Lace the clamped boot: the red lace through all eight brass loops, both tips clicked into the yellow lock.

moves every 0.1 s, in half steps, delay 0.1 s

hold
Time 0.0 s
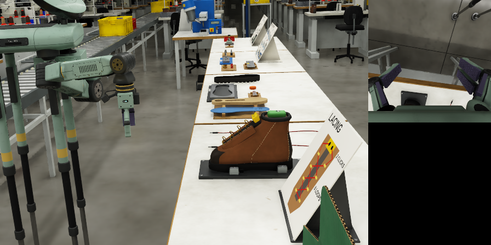C517 R447629651500600500492500600120e370584694

Re500510496
Re498528490
Re501540486
hold
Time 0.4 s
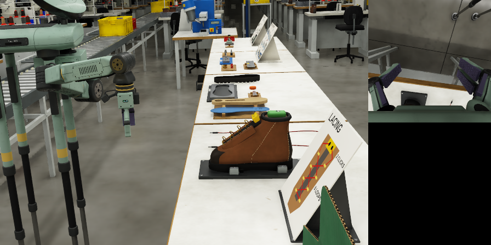C517 R447629651500600500492500600120e370586693

hold
hold
hold
B500497500
B501494500
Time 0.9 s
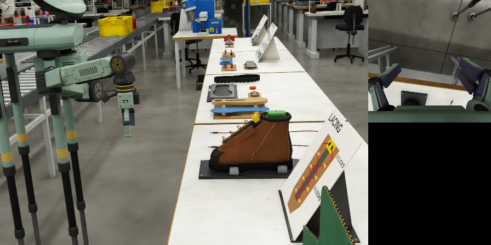C517 R447629651500600500492500600120e370590692

B501490500
B502486500
B502482500
B502478500
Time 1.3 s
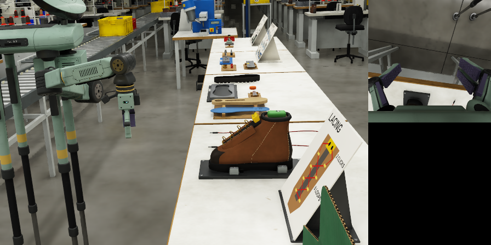C517 R448629646500600500492500600120e371590689

B502475500
B503472500
B504470500
B504467500
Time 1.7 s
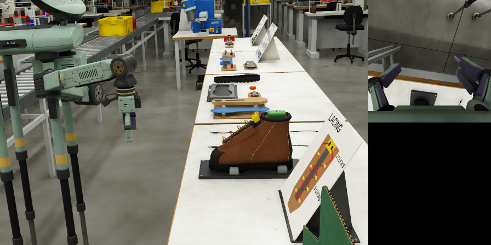C517 R451629634500600500492500600120e373590675

B504464500
B504462500
B504460500
B504457500
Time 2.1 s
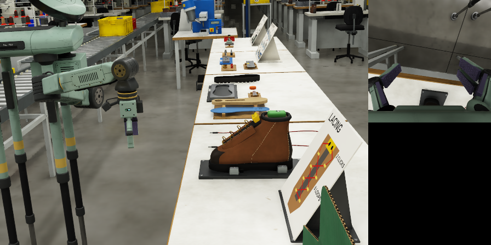C517 R453629621500600500492500600120e375590664

B504456500
B505455500
B505455500
B505454500
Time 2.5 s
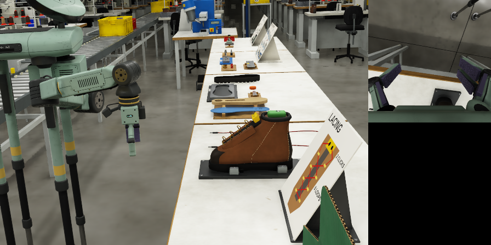C517 R457629602500600500492500600120e379590646

B505454499
B505453499
B505454500
B505455500
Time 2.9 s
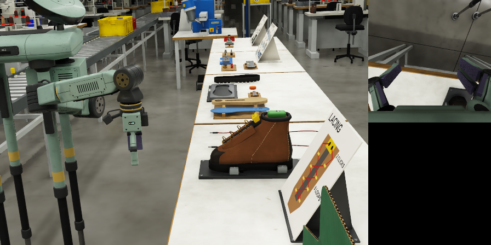C517 R460629582500600500492500600120e382590626

B505456500
B504458500
B504459500
B504461500
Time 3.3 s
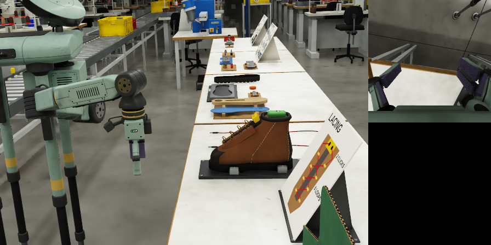C517 R463629565500600500492500600120e386590608

B504463500
B504465500
B503468500
B503472500
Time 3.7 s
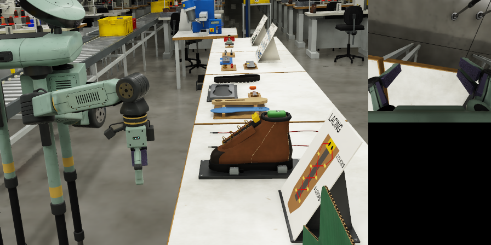C517 R466629550500600500492500600120e388590593

B503476500
B503478500
B502481500
B501485500
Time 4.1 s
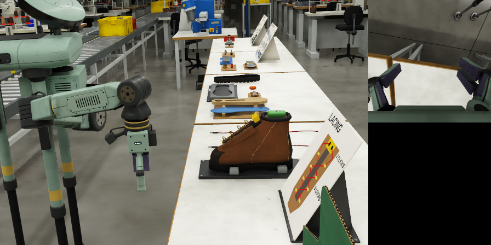C517 R468629540500600500492500600120e391590582

B501489500
B501493500
hold
hold
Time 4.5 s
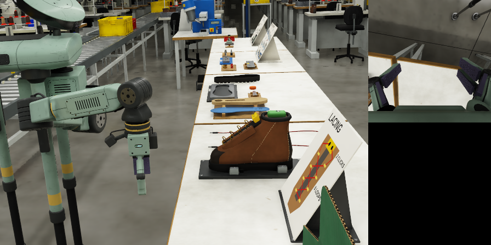C517 R469629535500600500492500600120e391590577

hold
R505492514500484500460
R513482529500464500460
R522468551500440500460
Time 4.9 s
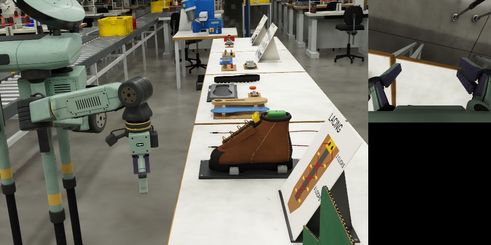C517 R470628538500600500480500598114e391589577

R529458567500420500460
R533458575500408500460
R533466575500408500460
R535472577502406500460e516480505
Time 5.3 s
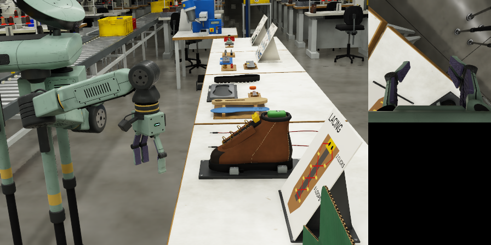C517 R475620551500600499433501574084e393587578

R535478579502404500460e518480505
R535482579502404500460e524496497
R535488579500404500460
R533490575500406500464e526492499
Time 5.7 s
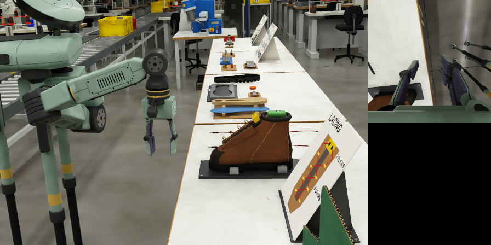C517 R482616568500600500401500513047e397585578

R533490577502406500500e528484503
R533492577502406500500
R535496579502404500500
R533498577500406500500e540490502
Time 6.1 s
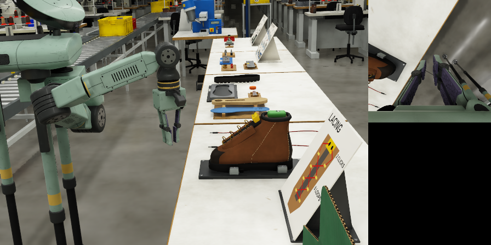C517 R489614585500600500415500447016e403583578

R533498577500406500500e542488504
R533500577500406500500
R535502579502404500500e554504500
R533504575502406500500e550492506
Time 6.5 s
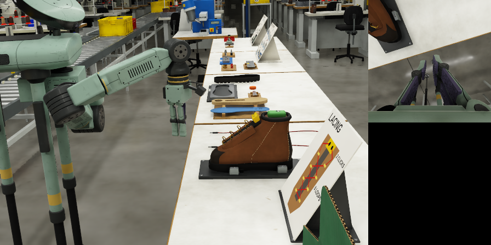C517 R496614601500600499469499405016e413583577

R533504575502406500500e556502504
R535508577500406500500
R535512577500406500500e564508508
R533512577502406500500e558498514
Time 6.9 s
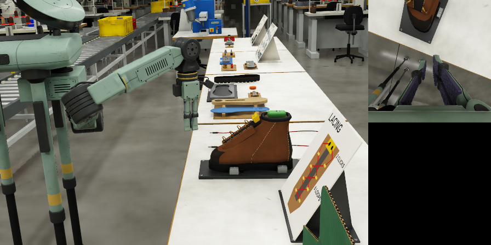C517 R503615618500600499537500407016e426584579

R533512579502406500500e565506514
R533514575502408498500e571520515
R533516575500406500500e563504520
R533518577500404500500e563500526
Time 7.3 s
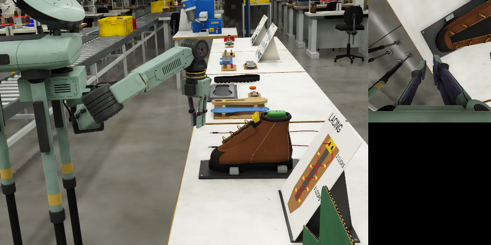C517 R509618634500600500587500451016e440585582

R535518579500404500500e571510529
R535520579502404500500e571516531
R535518577502404500500e561498536
R533520579502404498500
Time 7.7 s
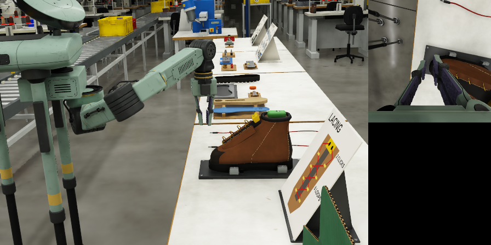C517 R516622651499600500598501519016e454587589

R533522579500406498500
R535532579500404498500e568524545
R533538575500406500500e554506546
R531542575502414500500e550508546
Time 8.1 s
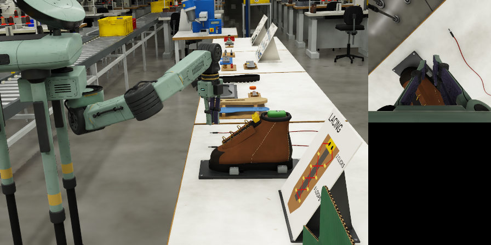C517 R523627668500600499563501578016e468589598

R531544571502428498500e552524546
R529548567502452498500
R528548563500474498500
R526548559500486498500
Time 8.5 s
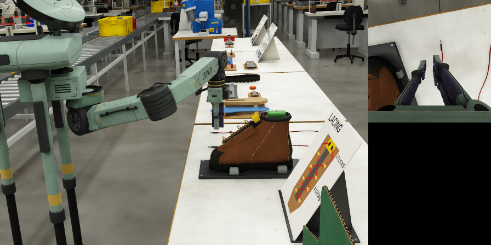C517 R529637682499600500523500597016e478593608

R524544555500492500500
R518536543
R513526529502498498500
R505512514502498498500
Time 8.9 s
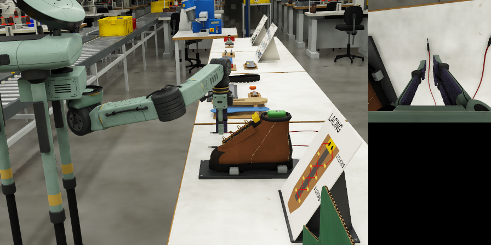C517 R533646693499600499518501598016e486597617

hold
R500500500
hold
hold
R498512496500498500500
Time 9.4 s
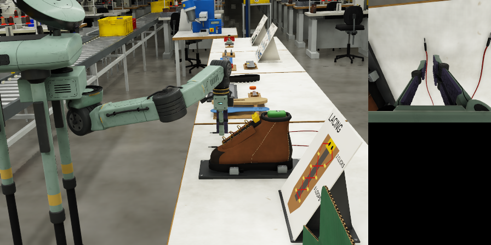C517 R534647694500600500517500599016e487598618

R496526494500496500500
R494542492500494500500
R492550492500492500500
R496548494500494500500
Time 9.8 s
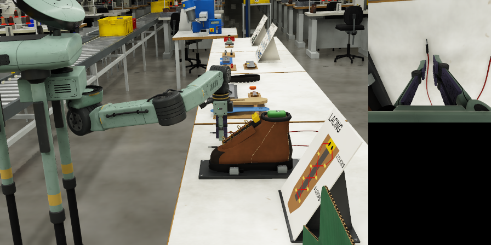C517 R533653693500600500514500599016e486601616

R498538496
R500526498
R498516500
R500510500
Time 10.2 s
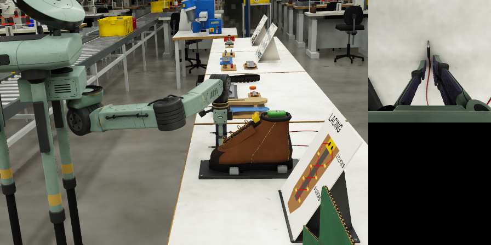C517 R533660692500600500512500599016e486605615

R500512500
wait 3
R500508500
R500502500500500500492
R500502500500500500492
R500502500500500500492
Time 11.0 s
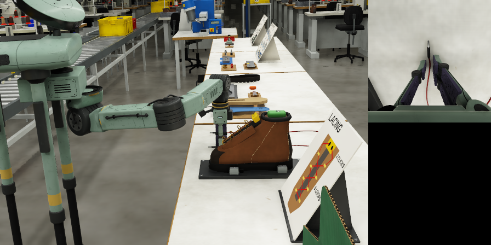C517 R533660692500600500512500599013e486605615

R498500502500500500490
hold
R500500500
hold
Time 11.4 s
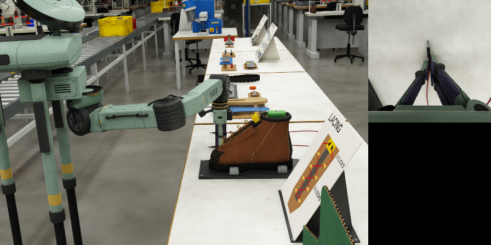C517 R532660692500600500512500599003e486605615

hold
hold
hold
hold
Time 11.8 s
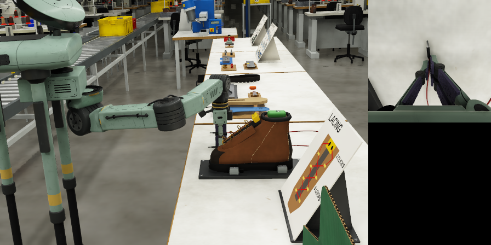C517 R532660692500600500512500599003e486605615

R500488498500508500500
R498474496500520500500
R496458492500544500500
R494446488500566498500
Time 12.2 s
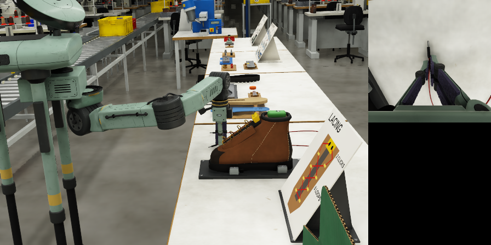C517 R532656691500600500522500598003e486603614

R493444484500582498500
R491448482500588498500
R489454480502590498500
R489458478502590496500
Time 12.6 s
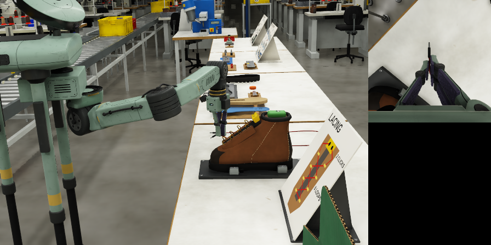C517 R530644687502600500579498562003e481593611

R487460473504590494500
R485460473504590492500
R485464471506590492500e465472475
R485466469506590492500e471492471
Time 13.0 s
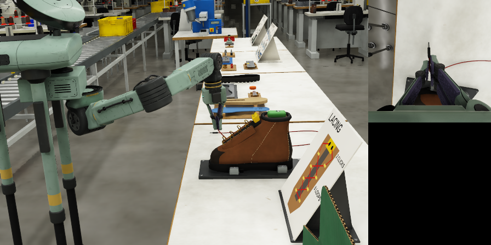C517 R528636682507600500599493509003e475586608

R483470465508590492500e465490469
R481472465510590490500e463494467
R481474465512588488500e463502465
R483476463514588489500e457494466
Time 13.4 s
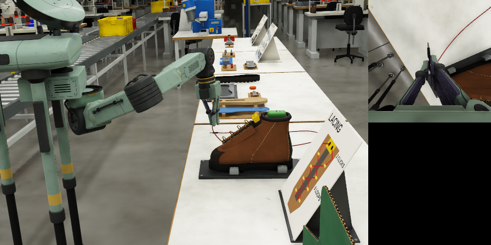C517 R524630675514599501584488446003e468584601

R484478459517590487500e453494466
R481478461517586487500e457508464
R481482461521586485500e453508464
R482484459525586485500
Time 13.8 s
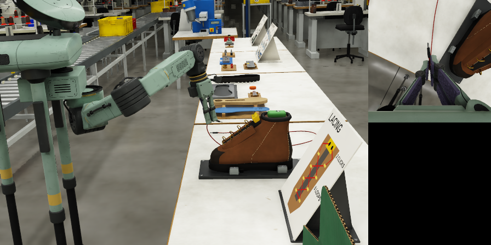C517 R521625667525597501534492406003e459584593

R482486457527586483500
R484488459529584483500
R486490459531582481500
R486492457535580481500
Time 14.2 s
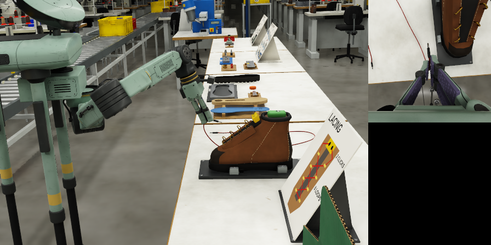C517 R517622658537593501473512405003e445583586

R484494457539580479500e427516469
R486498455541576480500
R486502451539568479500
R488504448533556483500
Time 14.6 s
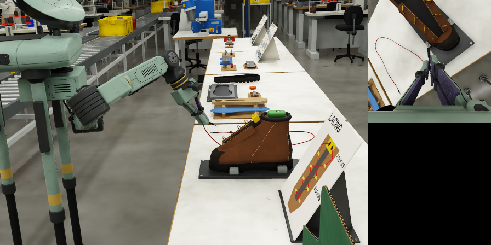C517 R514622647553585501429545446003e426587577

R496512454520534489500
R503522462510516494500
R509522480
R508516492500502500500
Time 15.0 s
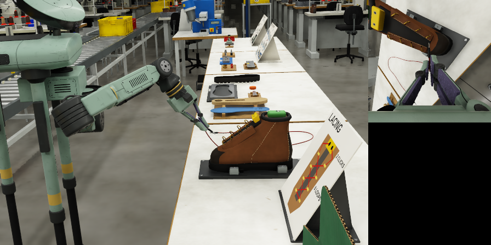C517 R514625640557582501424554463003e419592575

R506508500
R504506500
hold
hold
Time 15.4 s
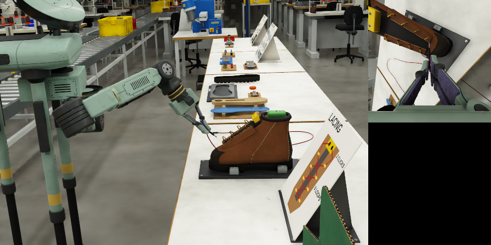C517 R515626640557582501424553463003e419593575

hold
R504506500500502500500
R506514500
R508516500500502500500
R506514500500502500500
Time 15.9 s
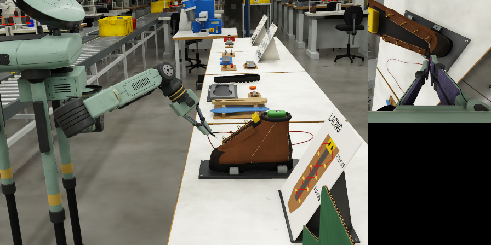C517 R516628640557582500424553464003e420593575

R504510500
R504506500
hold
R500500500
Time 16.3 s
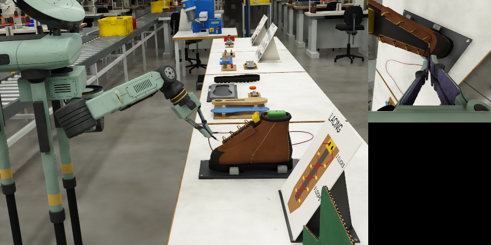C517 R517630640557582500423553465003e421594575

hold
hold
hold
R508500502
R514500503
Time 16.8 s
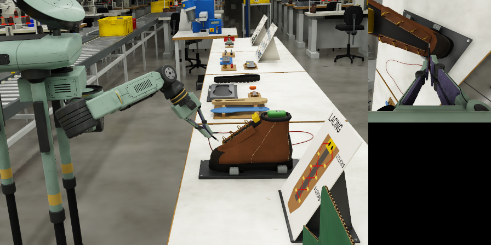C517 R517630640557582500423553465003e421594575

R512502500
R508502496500502500500
R510504494498504498500
R514506495492506496500
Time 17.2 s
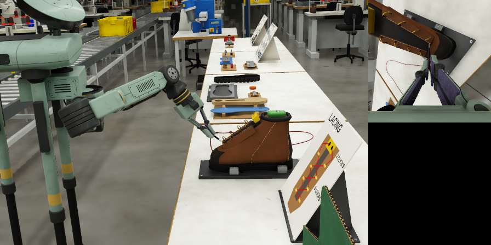C517 R519630640557582499423553465003e423593575

R516508495486508493500
R516506495486510493500
R512506492494508496500
R508506492506506500500
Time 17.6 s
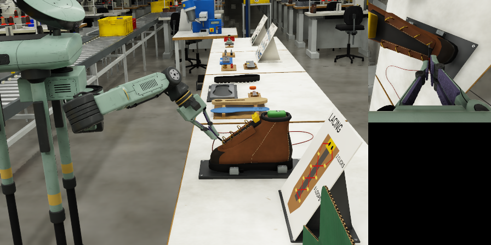C517 R523632639560579489423554466003e427589577

R504502492518502503500
R504498492526498505500
R504498492528494505500
R504498494528494503500
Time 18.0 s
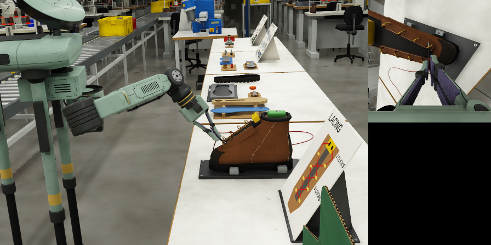C517 R524632637558581497421555472003e425594575

R506494494528494501500
R504496494528496503500
R504498492526500503500
R504500490524506501500
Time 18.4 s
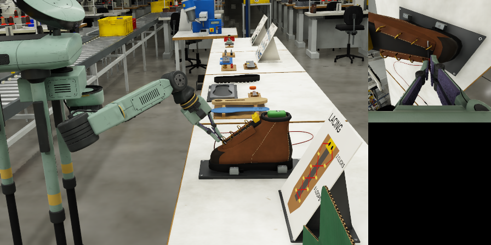C517 R525632636555582516421558481003e422604572

R506500490522508499500
R506500490520510499500
R506500490516518499500
R506500490510526498500
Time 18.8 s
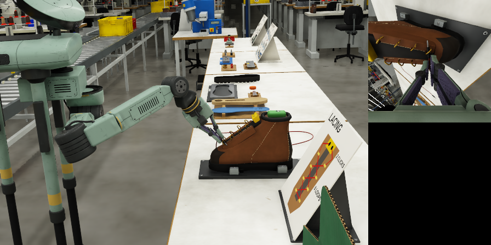C517 R526632634556578527420559494003e419611571

R504502490500526498500
R500502492490520500500
R500502498490512500500
hold
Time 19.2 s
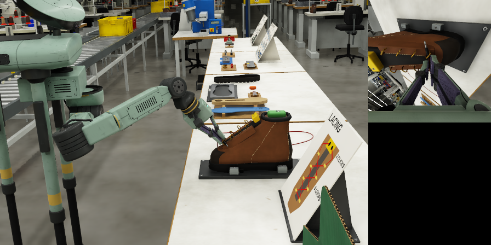C517 R527632632561577518421560509003e418608571

R500500500
hold
hold
hold
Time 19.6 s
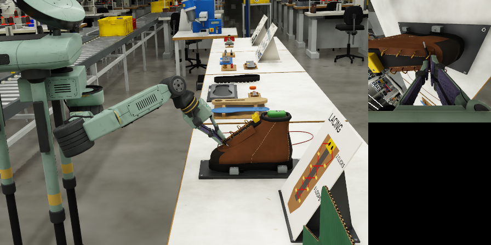C517 R527632632561578515421561509003e418607572

hold
hold
hold
R500498500500500500510
R500498500500500500509
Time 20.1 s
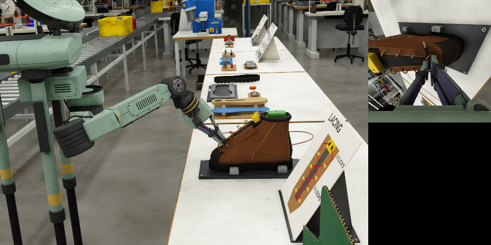C517 R527632632561578515421561509003e418607572

R500500500
hold
hold
R496496500
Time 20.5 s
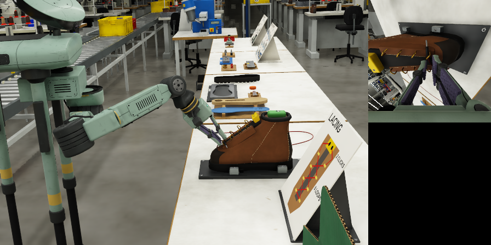C517 R527632632561578515421561509012e418607572

R492492502500500502500
R490488502496500502500
R488484504488498504500
R490486504484496503500
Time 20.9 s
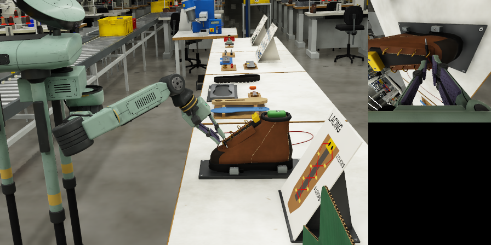C517 R526631632561578514421560509012e418605572

R492490504482496503500
R496494502486498503500
R498496502492500502500
R500498500496500500500
